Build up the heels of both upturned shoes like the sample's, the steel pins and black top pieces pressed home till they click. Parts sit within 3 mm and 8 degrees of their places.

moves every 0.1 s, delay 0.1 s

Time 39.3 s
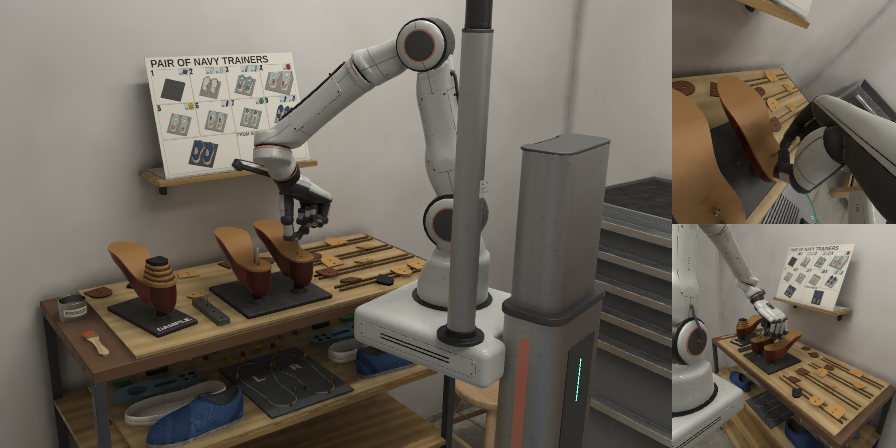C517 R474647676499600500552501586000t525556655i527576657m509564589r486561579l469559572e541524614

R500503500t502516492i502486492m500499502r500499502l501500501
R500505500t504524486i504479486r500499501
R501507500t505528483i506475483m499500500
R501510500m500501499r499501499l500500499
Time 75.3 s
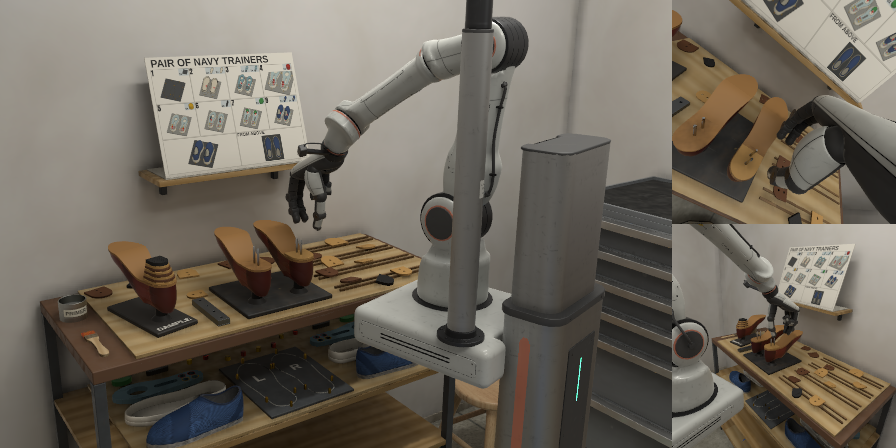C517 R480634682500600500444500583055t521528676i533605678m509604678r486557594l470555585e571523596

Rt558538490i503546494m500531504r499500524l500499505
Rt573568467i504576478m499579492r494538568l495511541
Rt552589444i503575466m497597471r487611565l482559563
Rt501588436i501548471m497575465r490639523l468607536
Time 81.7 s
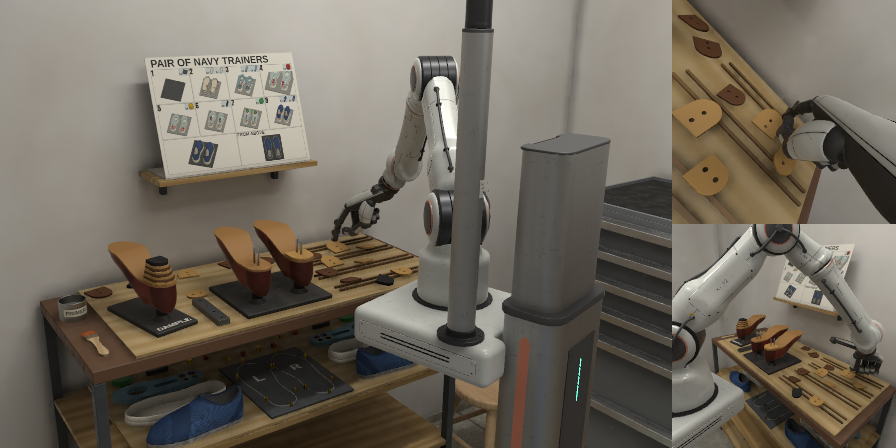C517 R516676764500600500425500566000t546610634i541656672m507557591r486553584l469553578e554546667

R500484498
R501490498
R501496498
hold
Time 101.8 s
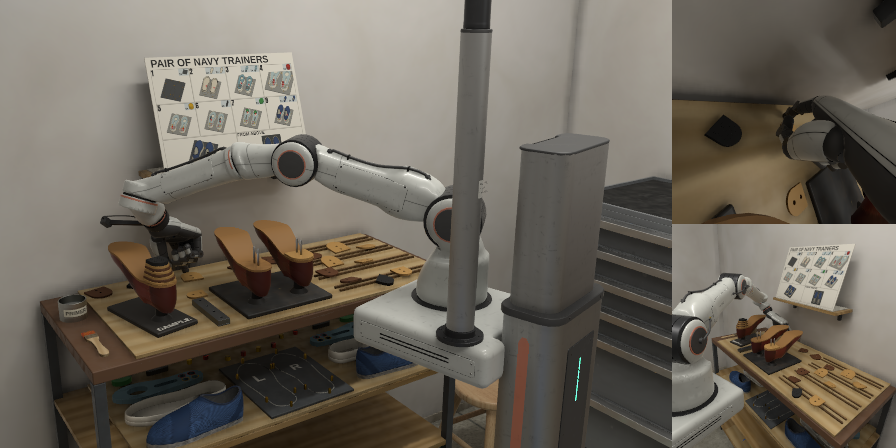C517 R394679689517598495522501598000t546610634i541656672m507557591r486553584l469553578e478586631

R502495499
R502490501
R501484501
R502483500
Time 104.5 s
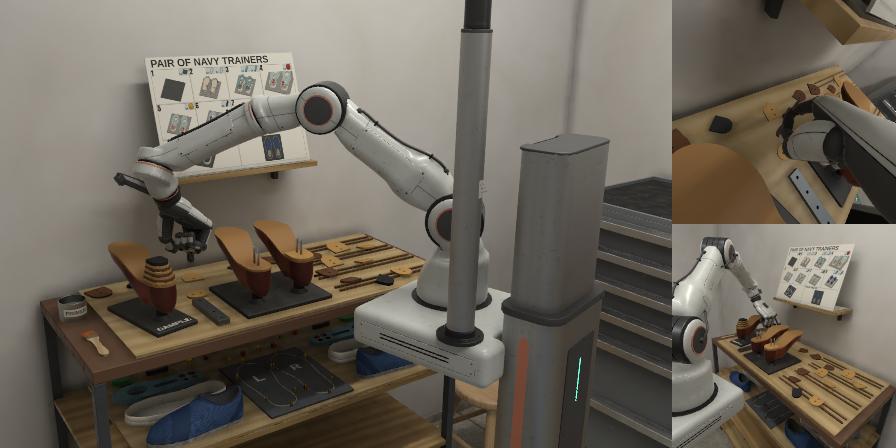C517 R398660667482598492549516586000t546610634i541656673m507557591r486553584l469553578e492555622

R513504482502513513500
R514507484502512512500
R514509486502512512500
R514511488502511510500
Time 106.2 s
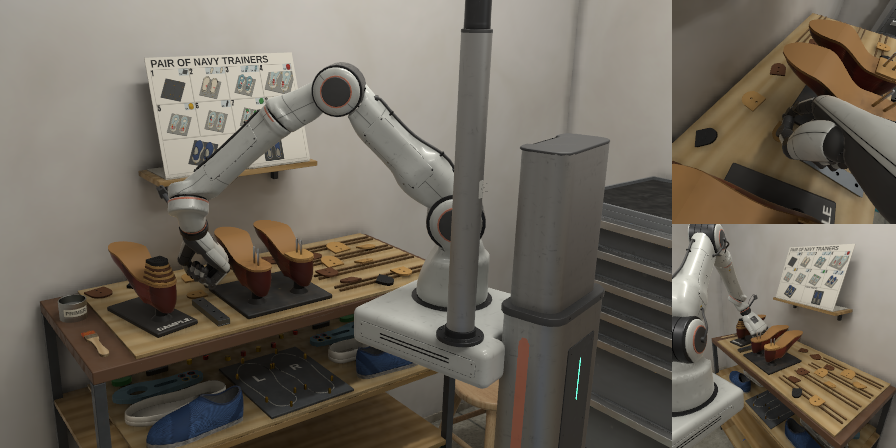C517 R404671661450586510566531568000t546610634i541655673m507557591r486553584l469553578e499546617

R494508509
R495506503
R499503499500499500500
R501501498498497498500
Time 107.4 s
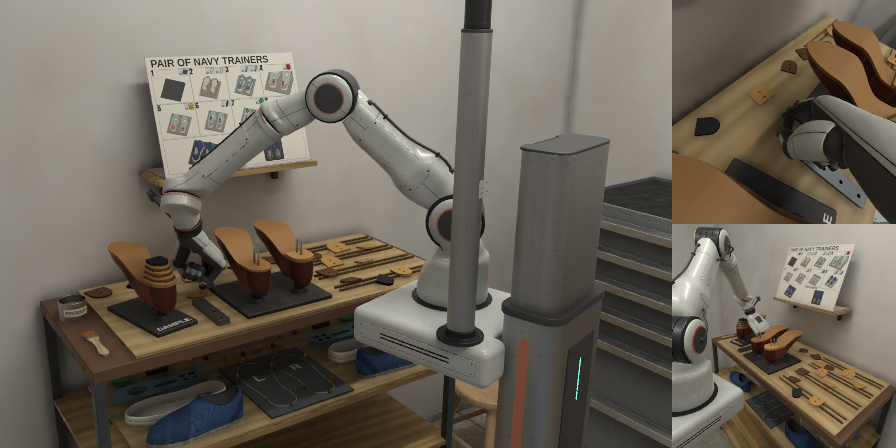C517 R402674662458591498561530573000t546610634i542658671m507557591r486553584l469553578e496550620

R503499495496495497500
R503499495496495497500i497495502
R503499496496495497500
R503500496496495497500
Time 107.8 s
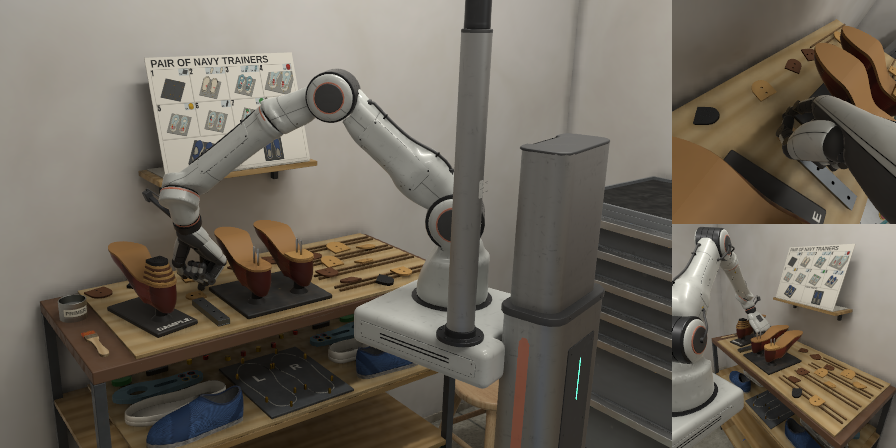C517 R403674660464593491556530577000t546610634i541656672m507557591r486553584l469553578e496550620

R503500496496495496500i498496502
R503500495496495496500
R503499495496495497500
R503499495495495497500
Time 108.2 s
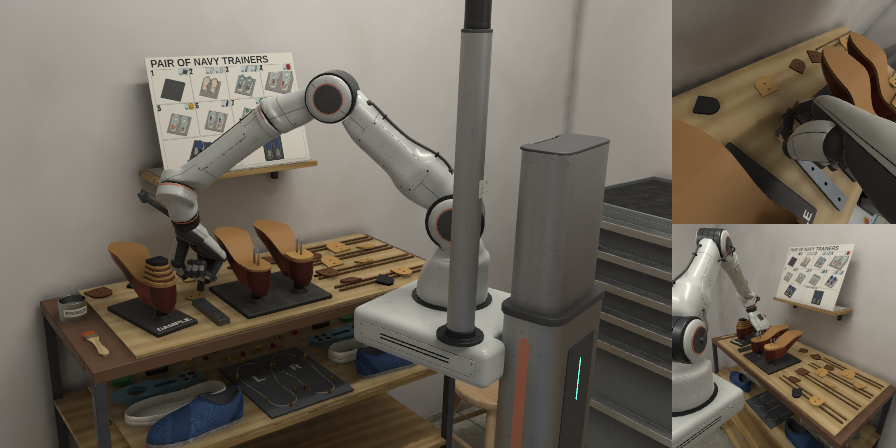C517 R403674658470594485552529580000t546610634i541657672m507557591r486553584l469553578e496550621

R503499496496496497500
R503500498497497497500
R503498499
R503495500i499497501
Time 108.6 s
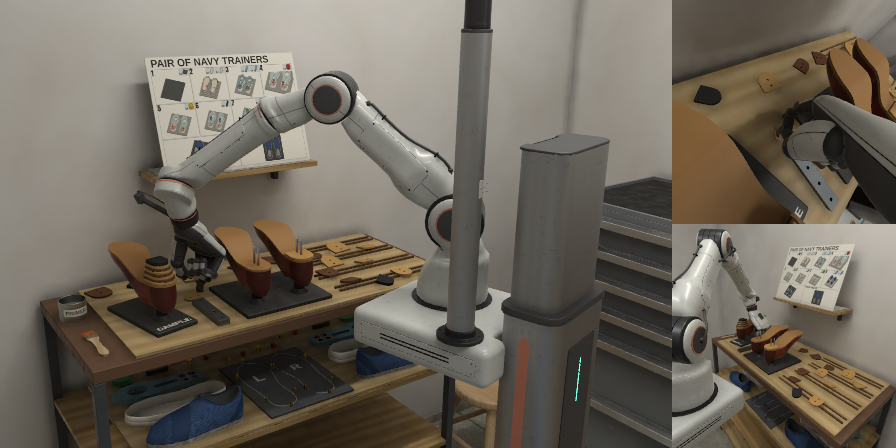C517 R404673657477595480548529583000t546610634i540655673m507557591r486553584l469553578e495551621

R504488498i499498500
R505482497i501502499
R507484496i502503498
R507490495i502503499
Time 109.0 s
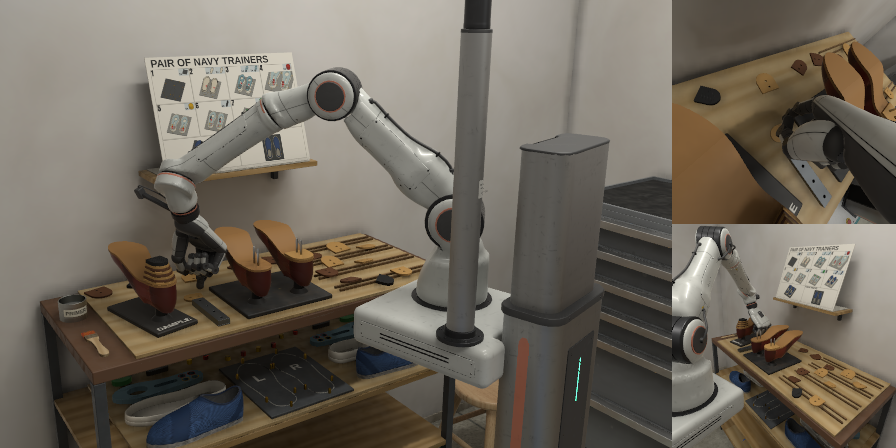C517 R406668656476595479548530582000t546610634i540653673m507557591r486553584l469553578e499547621

R505496497i501502499
R502498499
hold
hold
R502494499
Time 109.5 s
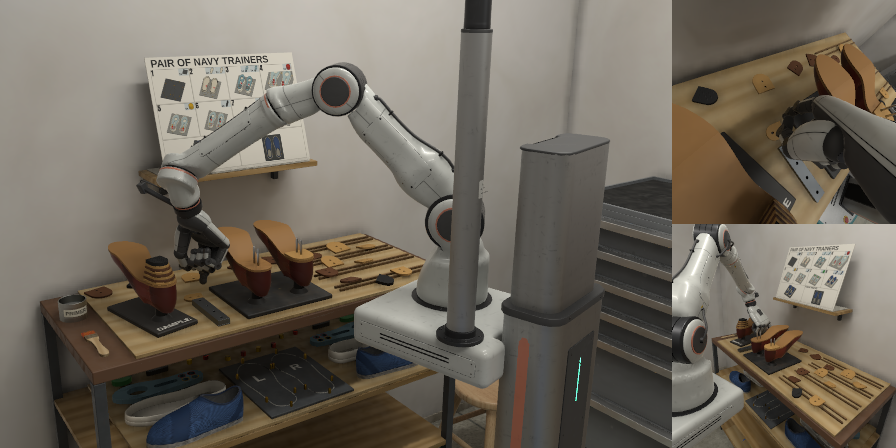C517 R407667655476595479548530582000t546610634i541656672m507557591r486553584l469553578e500546620

R503487498
R504477496
R505469494
R506460492
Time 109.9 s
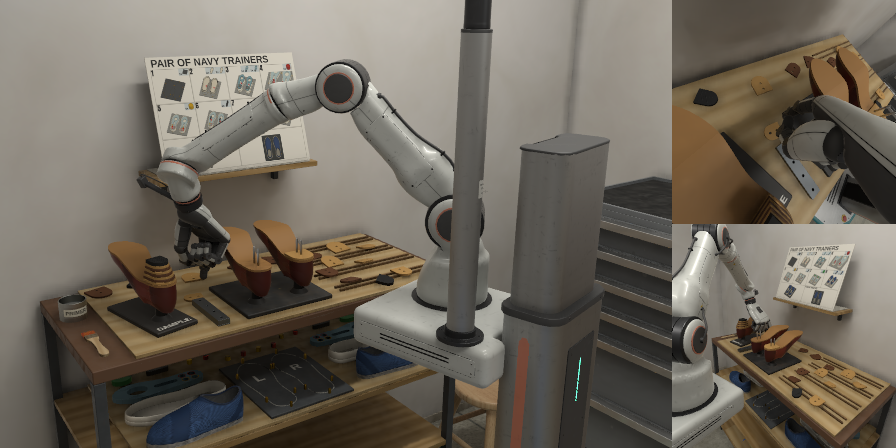C517 R408661654476595479549531582000t546610634i541656672m507557591r486553584l469553578e502544619

R507457491
R507459491
R506465493
R505476495
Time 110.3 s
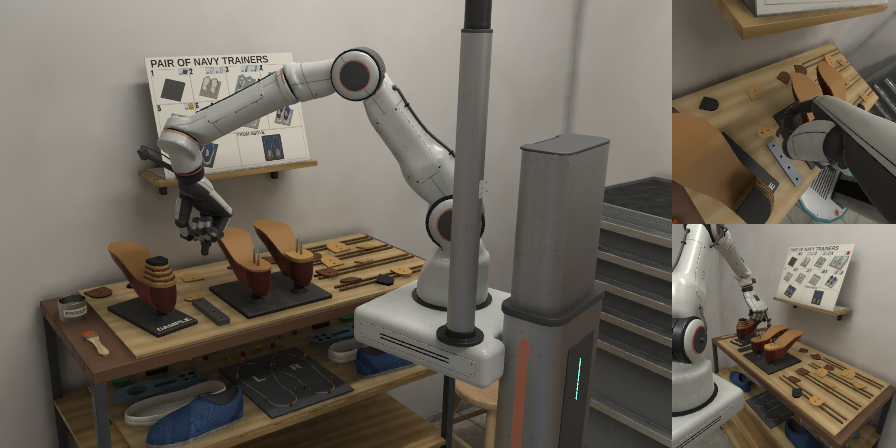C517 R410642650476595479548530582000t546610634i541656672m507557591r486553584l469553578e511537616

R504485497
hold
R501497500
hold
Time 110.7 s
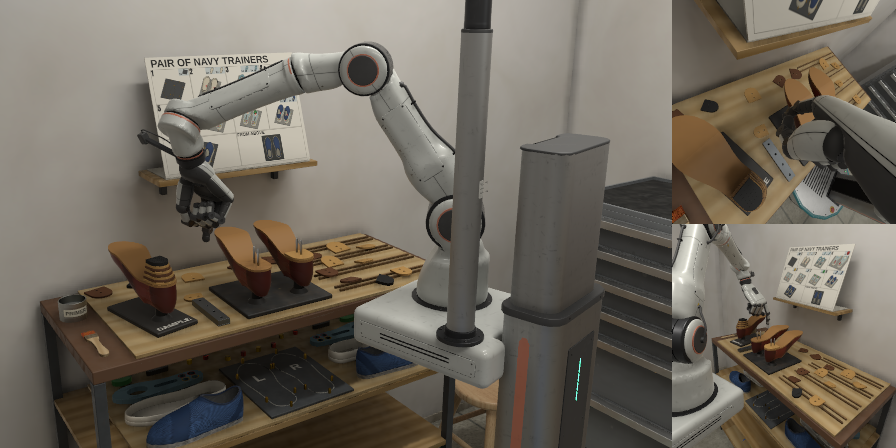C517 R411636649476595479548530582000t546610634i541656672m507557591r486553584l469553578e512536616

hold
hold
Rt500491511i499499501m500499505
Rt496458536i496497503m500498530r500501502l500501500
Rt487418545i494494504m500536574r500500502l501501502
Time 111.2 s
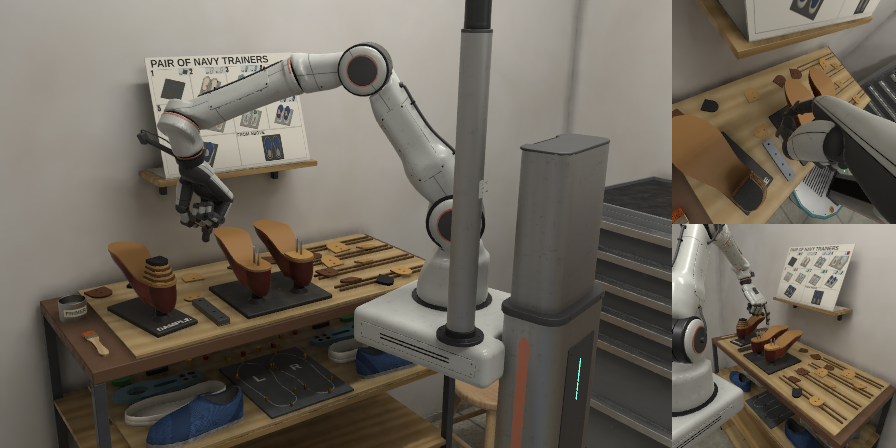C517 R411636649476595479548531582000t546600647i540655673m507554600r486553584l469553578e512536616

Rt479394531i494493504m501582579r500502507l501501504
Rt481420510m502581553
Rt487451496m502554514r500501504l501500502
Rt494479495m501526500r500501502l501501502
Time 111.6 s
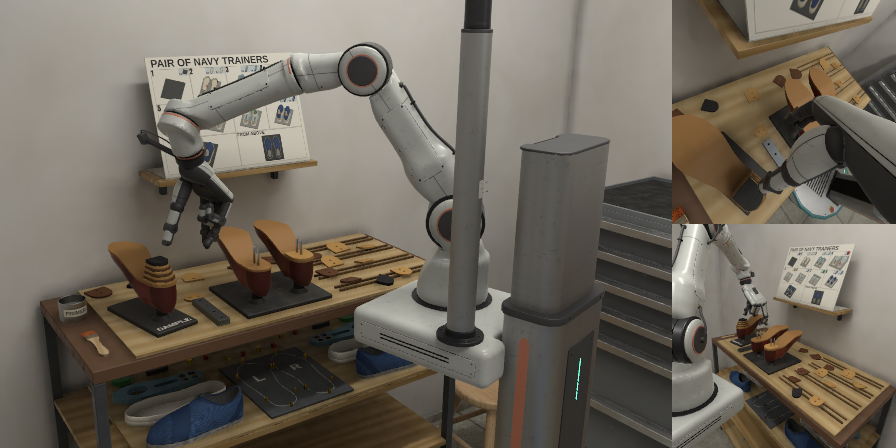C517 R411637649476595479548531582126t524495678i534649677m509635679r486555590l470554582e512536616

Rm500514499r500501502
hold
R502499500t500504501i500495501m500496500r500502502l500501502
R505499501500499500500t500510501i500490501m500489500
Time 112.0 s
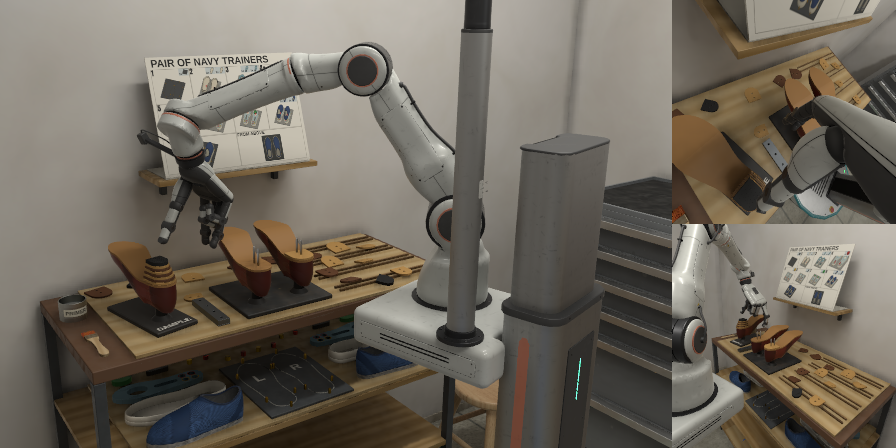C517 R411637649476595479548530582136t522486676i534647677m509648678r486556592l470555583e512536616

R509499503t500512501i500487501m500488500
R514498506500499500500t500512500i500489500m500488500
R519498509501498499500t499511500i500489500m500488500
R528498514502497499500t499511500i500490500m500488500
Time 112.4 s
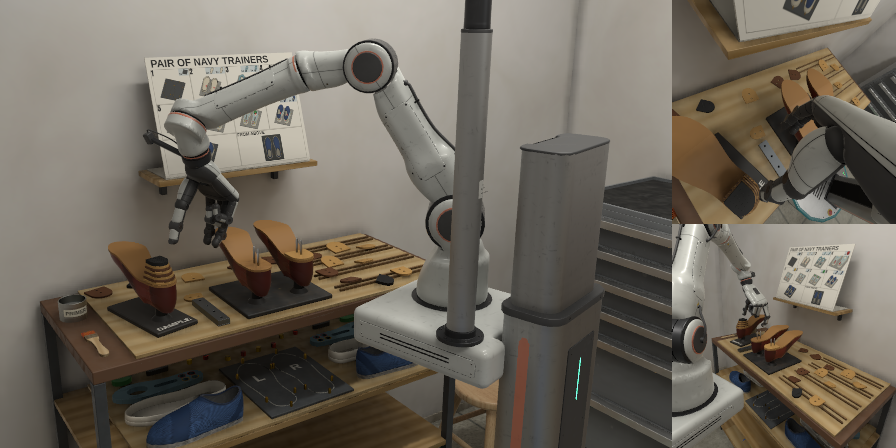C517 R416636651478595479546530583109t522501677i534631678m509632678r486557593l470555585e516533616

R536498518502496498500t500512500i500490500m500488500
R539498521502495498500t500511500i500490500m500488500
R539498523502495498500t500510500i500490500m500488500
R541499525502495498500t500510500i500489500m500488500
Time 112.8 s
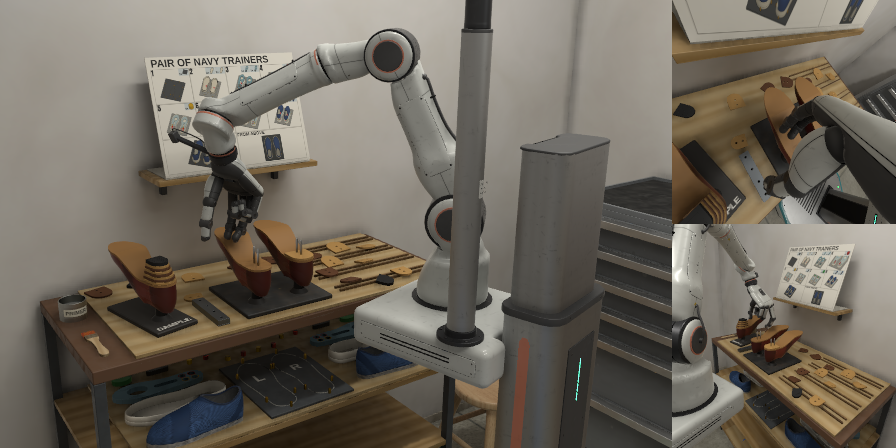C517 R430636659480596479542527587085t521513677i534620678m509618678r486557593l470555585e525529616

R541499525503495498500t500510500i500489500m500488500
R540500525503495498500t500509500i500488500m500495500
R540500525504495498500t500509500i500494500m500495500
R541500525504495498500t500502500i500496500
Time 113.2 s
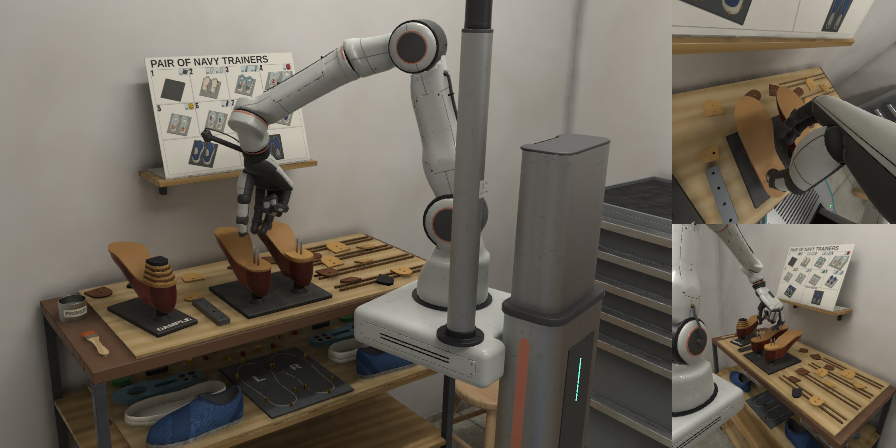C517 R450636672484597482534523591058t521526677i534605678m509606678r486557593l470555585e541524615

R541499525505495498500t500503500m500497500
R540499527505494498500i500497499
R539499528505493498500t500507499i500496499m500497499r499500497l500500497
R536501531505492499500t500501500i500500499m500499500r499500500l501500500
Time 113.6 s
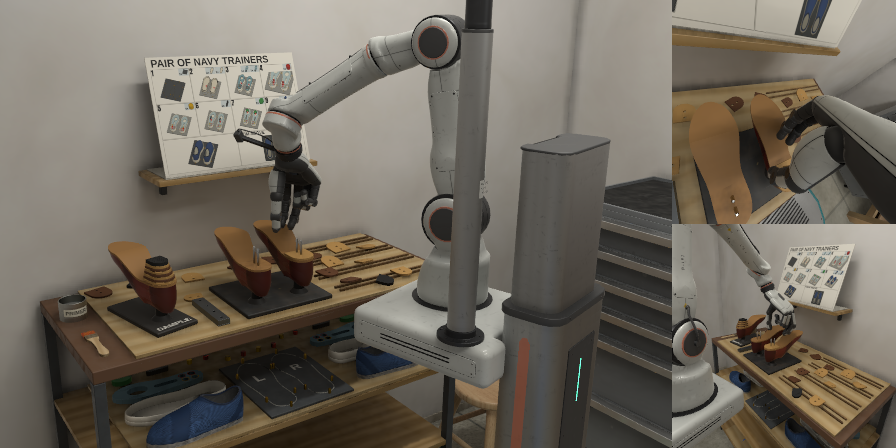C517 R466637682487598486526517595053t521529677i534603678m509604678r486557593l470555585e549523613

R532505535505491499500i500502500m500501500l500500501
R523511538505490498500m500501500r500500502
R514517541505488498500m500501500
R506522542505487498500
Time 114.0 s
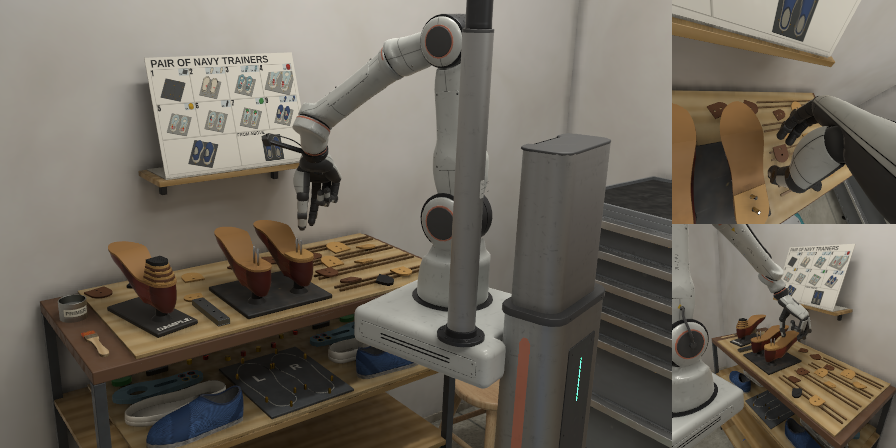C517 R478641700491599490508511599053t521529677i534604678m509603678r486557594l469555585e552522614

R500524542504488499500l501500500
R492525541504488499500
R486525539505488500500
R480525537505489500500
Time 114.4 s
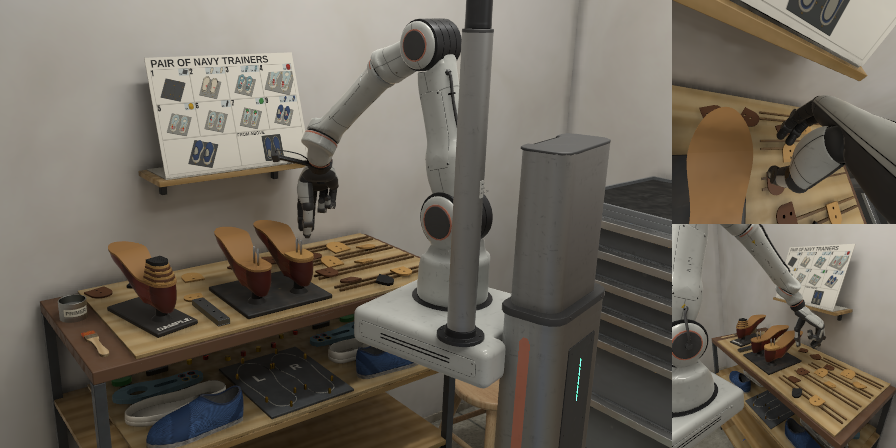C517 R476653718495600493489507599053t521529677i534604678m509603678r486557594l470555585e542526627

R475524534504490500500
R471522532504490499500
R470521529505491499500
R472519523504492499500
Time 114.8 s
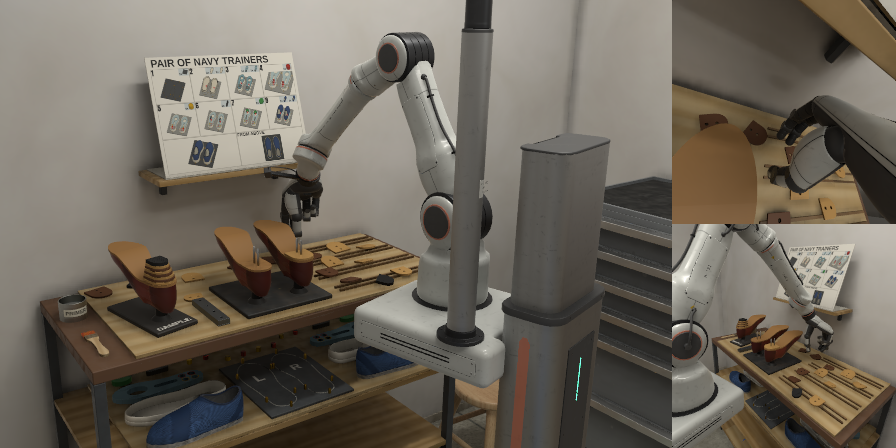C517 R466662731498600496475504597053t521529677i534604678m509603678r486557594l470555585e534532639

R474518518503494499500
R475517512503496499500
R477516506502497498500
R483512503501498498500
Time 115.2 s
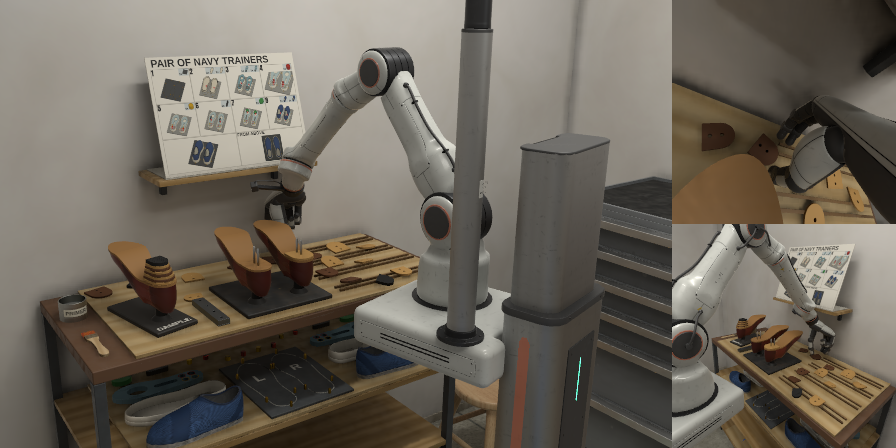C517 R454672738502600498467502594053t521529677i534604678m509603678r486557594l470555585e523542649

R490508501
R496504500
hold
hold
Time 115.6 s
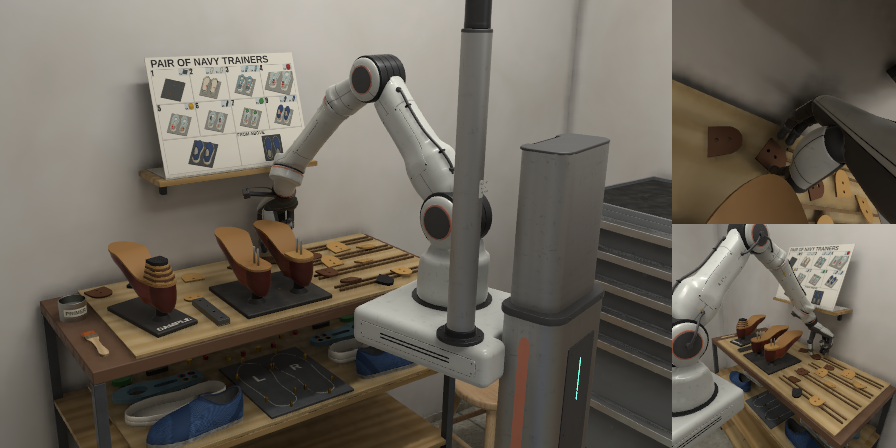C517 R451674739503600499466502594053t521529677i534604678m509603678r486557594l470555585e520544651

hold
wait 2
R500500499
hold
hold
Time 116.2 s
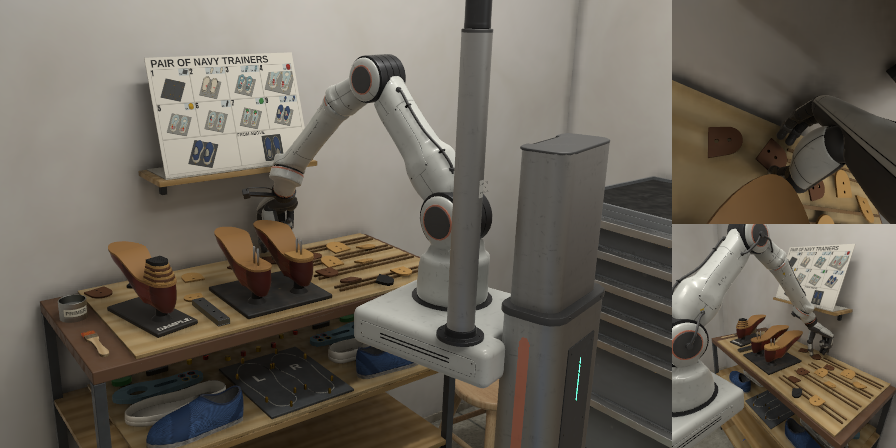C517 R451674738502600499466502594053t521529677i534604678m509603678r486557594l470555585e520544651

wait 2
R500501500
R500504500
R501506499
R501504499
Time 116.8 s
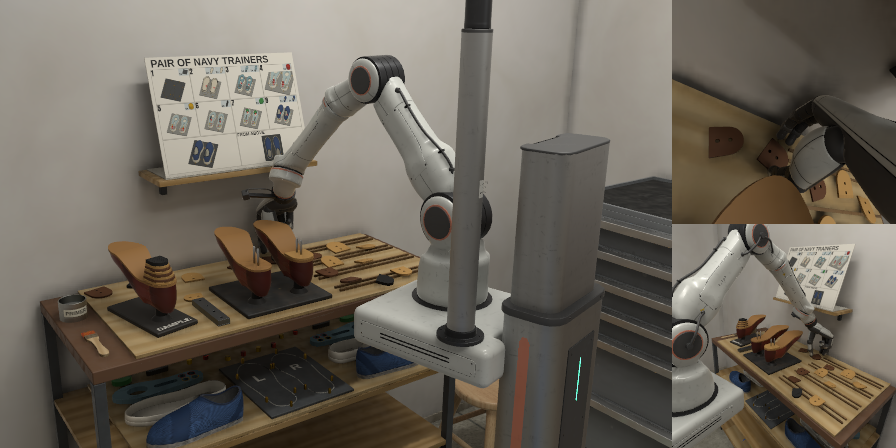C517 R451676738503600499466502594053t521529677i534604678m509603678r486557594l470555585e520545651

R501502499t500504500i500498500m500498500
R501501500t500506500i500496500m500495500
R501501500
Rt500506499i500501500m500495500
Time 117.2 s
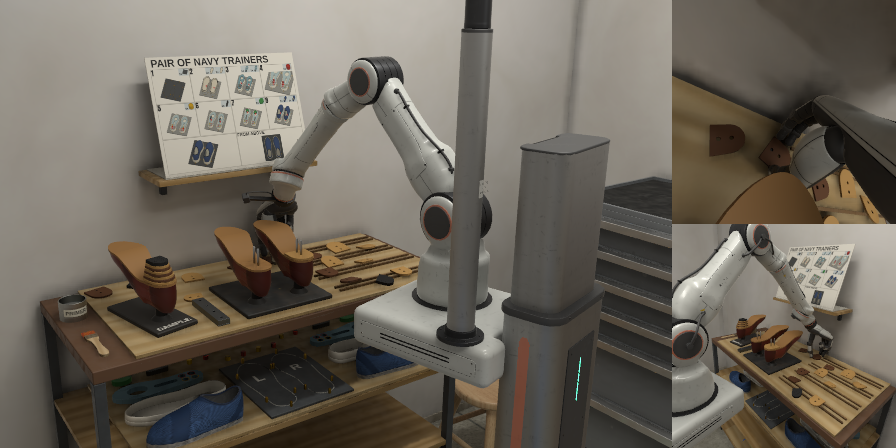C517 R451677738502600499466502594048t521532677i534602678m509600678r486557594l470555585e519545652

Rm500495500
hold
Rt500505500m500501500
Ri500501500m500501500
Rt500505500
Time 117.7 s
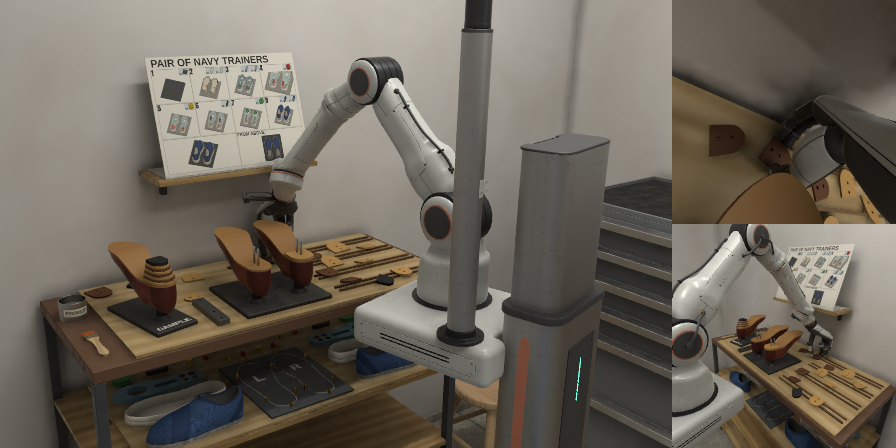C517 R451677738502600499466502594045t521534677i534603678m509597678r486557594l470555585e519545652

R501500500t500506500
R501499500
Rt500507500
R501499500t500508499i500501500
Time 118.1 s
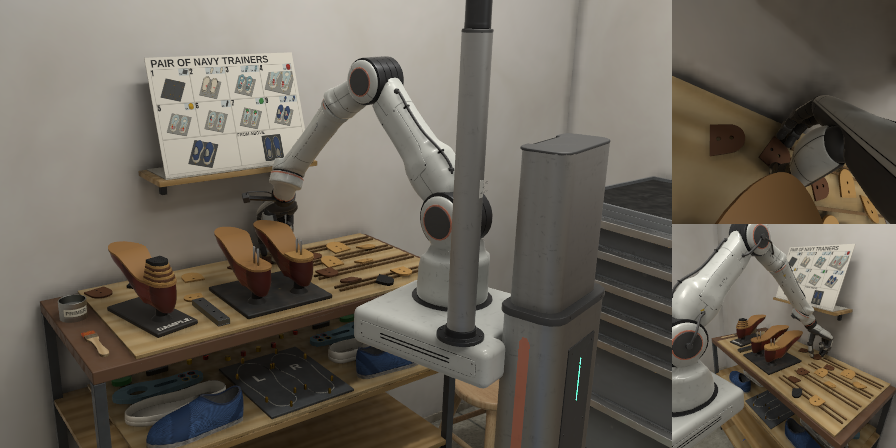C517 R451677738503600499466502594044t521536677i534604678m509598678r486557594l470555585e519545652

R500498500t500508499
R500497500t500507499
R501496500t501504499i500499500m500498499l500500499
R501495500t501507498i499496500m500494498r500500497l500501497
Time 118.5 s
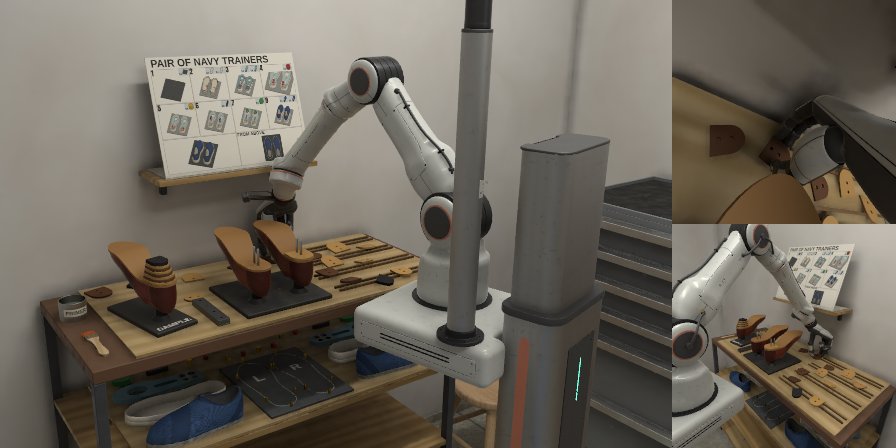C517 R451676738503600499466502594039t521542677i534605678m509599679r486557594l470555585e519545651

R501494500t501511496i499494499m500492497r500500496l501500496
R501494500t501512497r500500496l501501496
R501497499500500499500r500500496l501501496
Rr500500496l501501496
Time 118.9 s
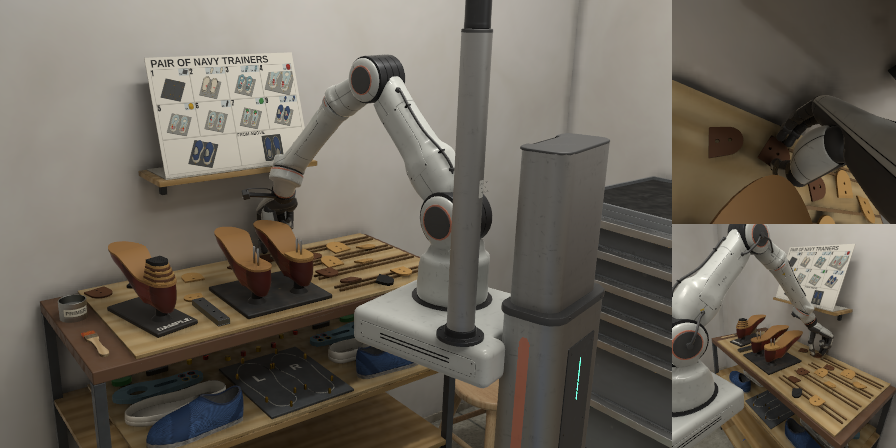C517 R451674739503600499466502594035t522543676i533599677m509600678r486557590l470556581e520544651

Rr500501496
Rr500501496l500501497
R502498500r500501496l500501497
R506495500
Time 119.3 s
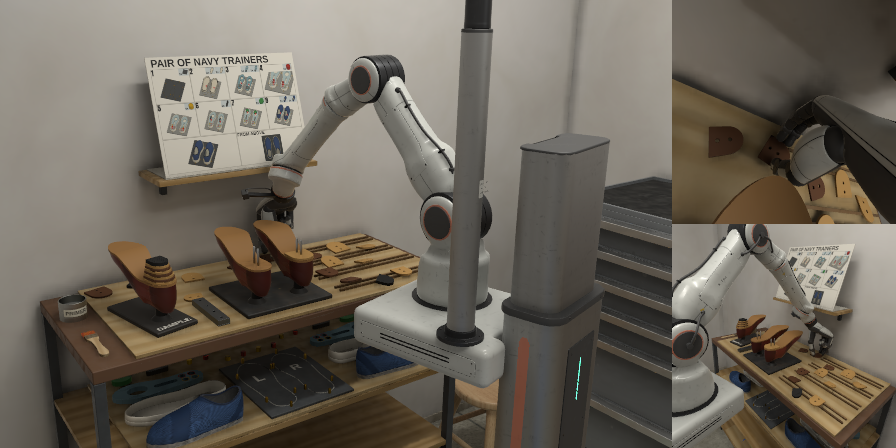C517 R451674738503600499466502594035t522544676i533599677m509600678r486558585l470558576e520544651

R512492499r500501496l500501497
R523491499
R534491499
R545491497500505501500r499502499l500501499
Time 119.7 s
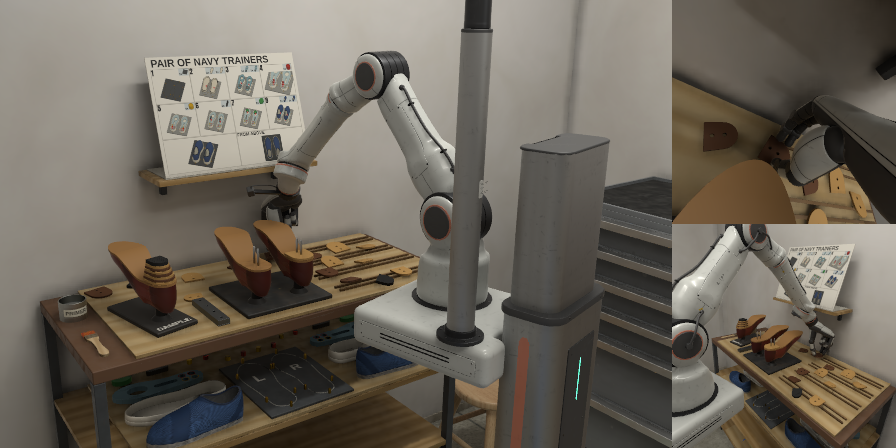C517 R458671738503600499466502594035t522544676i533599677m509600678r486559580l469559573e526540648

R551490496500510501500
R553490493500516500500
R553489491500522500500
R551488489500526500500
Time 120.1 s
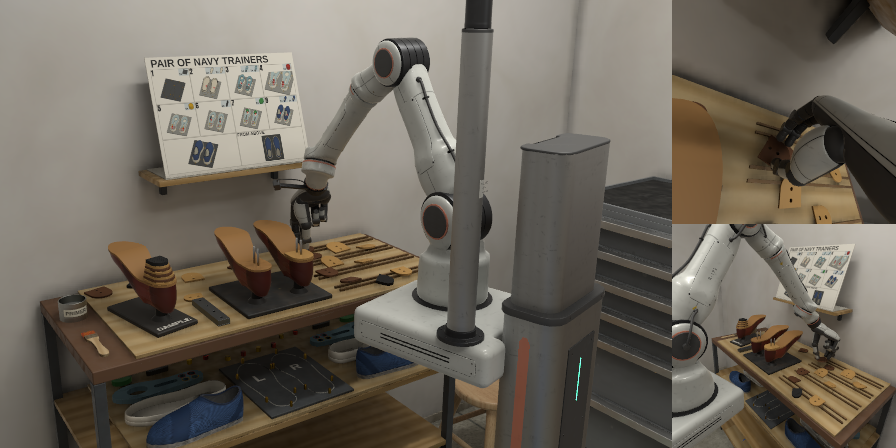C517 R480667736501600499484501599035t522544676i533599677m509600678r486560580l469560572e536532641

R549486486500528500500
R546485483500529499500
R542483480500529499500
R537480474500529499500
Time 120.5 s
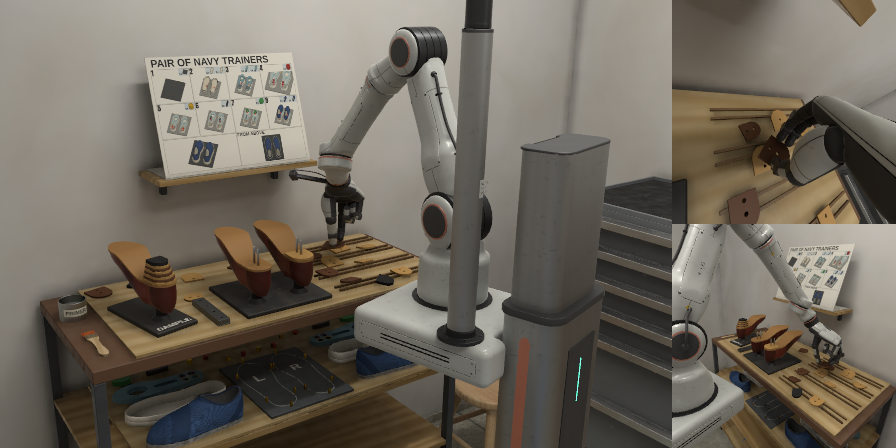C517 R501661730499600500526500596035t522544676i533599677m509600678r486560580l469560572e542527632

R531477469499529499500
R521473463499527499500
R510470458499523499500
R497471455499515498500
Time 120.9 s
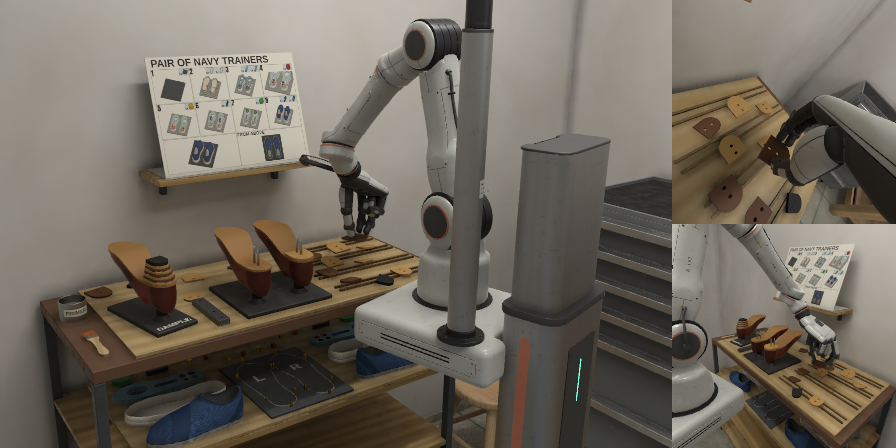C517 R513650716498600502563500578035t522544676i533599677m509600678r486560580l469560572e549523620

R486472455498507498500
R476476457498502499500
R470479459
R464481461
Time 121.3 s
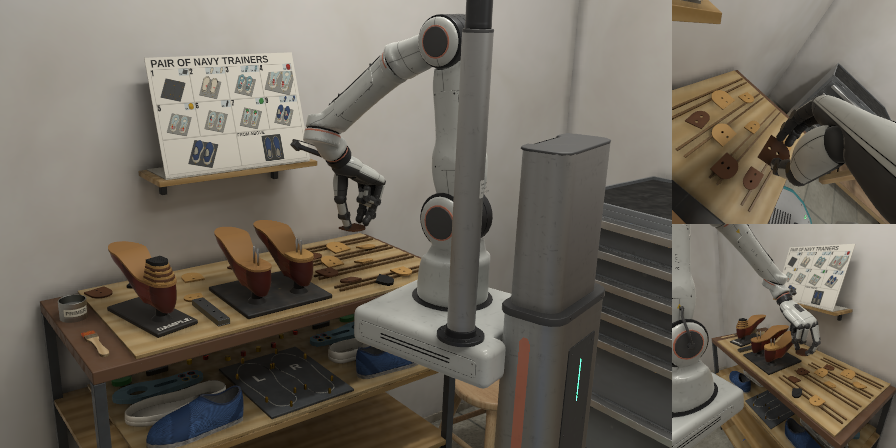C517 R506639697500600503571498571035t522544676i533599677m509600678r486560580l469560572e554522611

R461483463
R458487465
R457490467
R459496471
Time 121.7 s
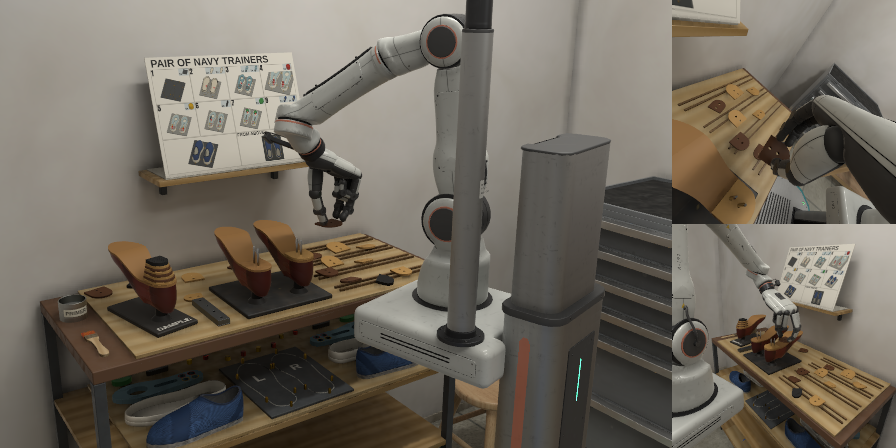C517 R489632681500600503571498571035t522544676i533599677m509600678r486560580l469560572e550522611

R464501477
R476506485
R488508493
R496506497
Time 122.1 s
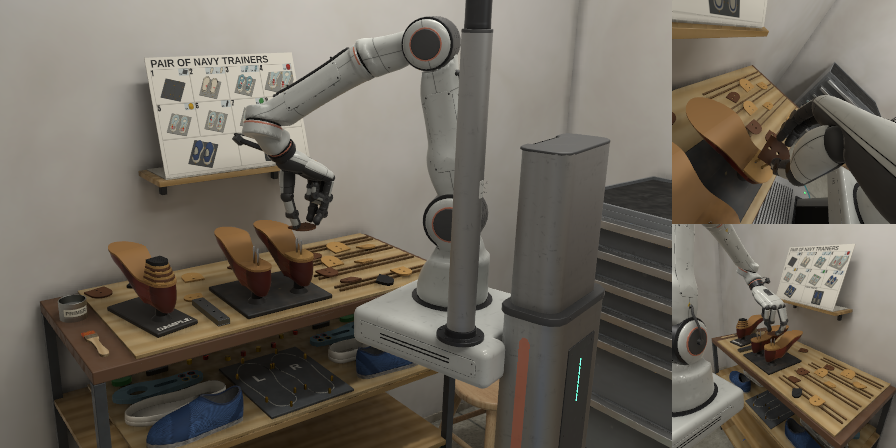C517 R477633673501600502571498571035t522544676i533599677m509600678r486560580l469560572e543523613

hold
hold
R501499500499500501500
hold
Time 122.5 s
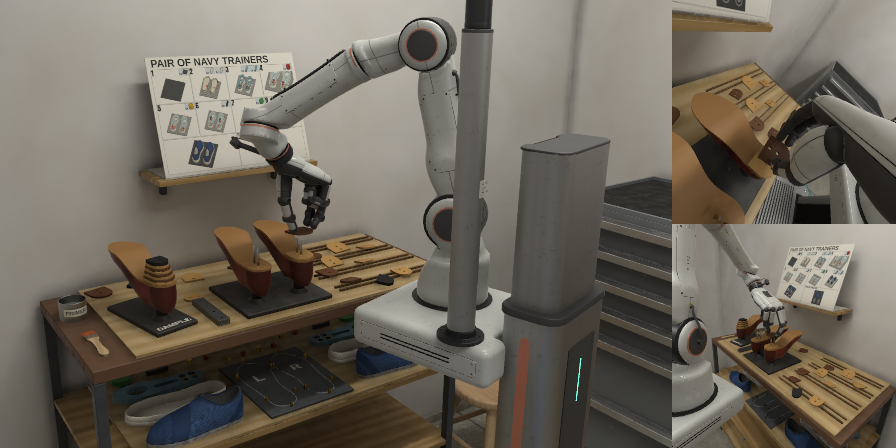C517 R476634672500600501571499571035t522544676i533599677m509600678r486560580l469560572e543524613

hold
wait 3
R501500501
hold
hold
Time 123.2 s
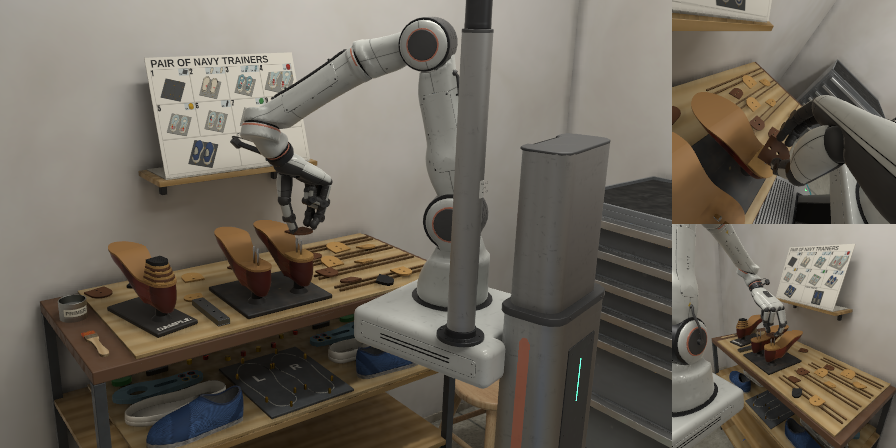C517 R476634673500600500571500571035t522544676i533599677m509600678r486560580l469560572e543524613

hold
R499502498500503500500
R498505497500506500500
R499508497500506500500
R501508498500504500500
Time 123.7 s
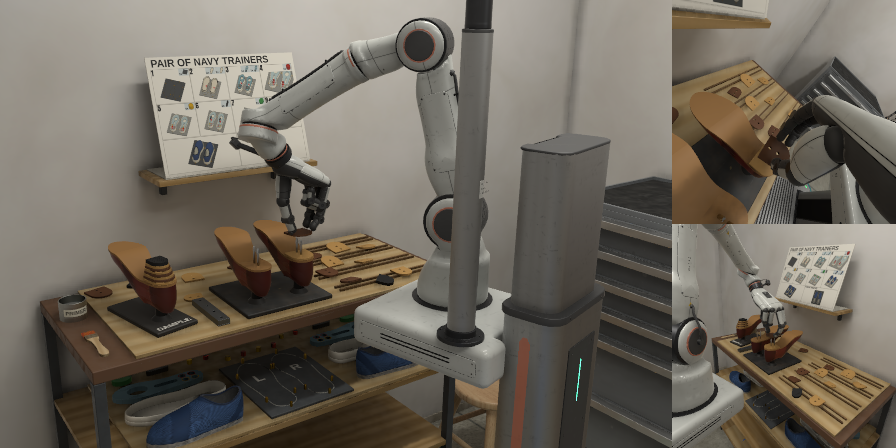C517 R475635672500600500574500568035t522544676i533599677m509600678r486560580l469560572e540524614

R502506499500502500500
R503505500
R503503500
R502502500
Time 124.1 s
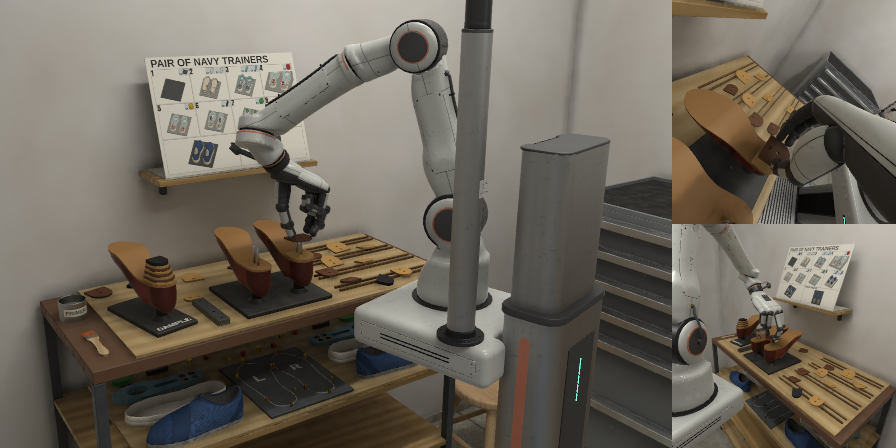C517 R475639671500600501576500565035t522544676i533599677m509600678r486560580l469560572e538525615

R501503500
R501505500
hold
R501500500
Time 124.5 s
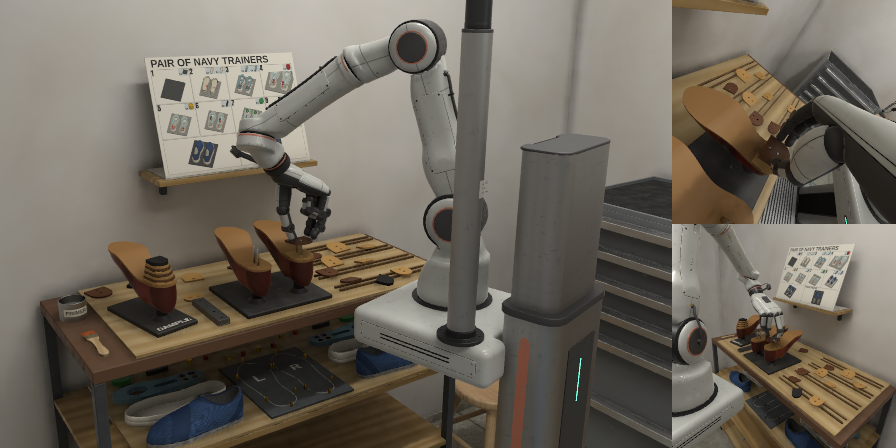C517 R475641671500600500576500565035t522544676i533599677m509600678r486560580l469560572e537525615

hold
hold
R501504500
R501508500
R501512500
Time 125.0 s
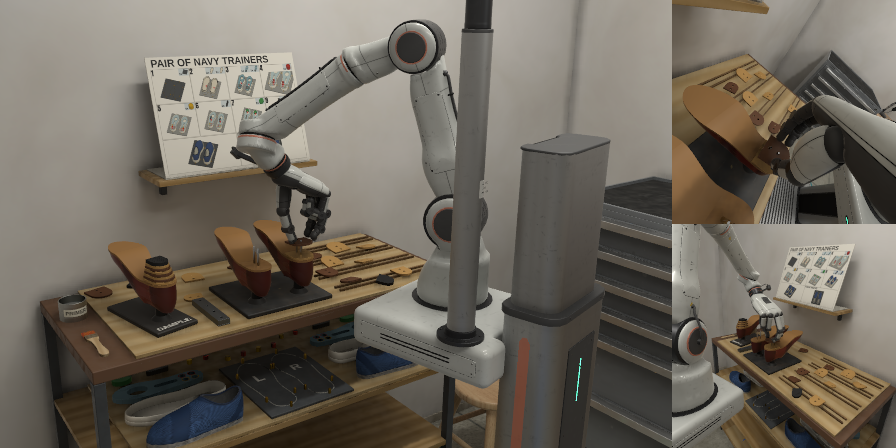C517 R475642671500600500576500565035t522544676i533599677m509600678r486560580l469560572e537525615

R501513500
R501513500
R501510500t501510497r500501499
Rt500505498i500501500m500494498r500500502l501499502
